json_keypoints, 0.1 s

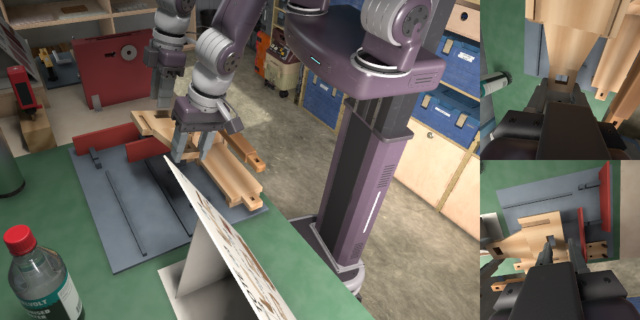R 530 56 228, 24 6 -97, 23 -97 0, 34. L 498 225 191, 26 -6 -96, -95 -21 -25, 46. Camera 594 810 656, -26 -73 -63, -95 30 4
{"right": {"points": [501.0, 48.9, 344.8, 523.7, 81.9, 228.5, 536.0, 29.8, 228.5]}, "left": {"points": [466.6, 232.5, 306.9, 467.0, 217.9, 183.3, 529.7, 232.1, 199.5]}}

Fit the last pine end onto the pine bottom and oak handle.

{"right": {"points": [502.9, 49.3, 333.8, 526.3, 79.4, 217.6, 537.2, 33.1, 217.5]}, "left": {"points": [466.8, 232.7, 307.2, 471.5, 218.7, 184.8, 525.5, 231.0, 198.8]}}
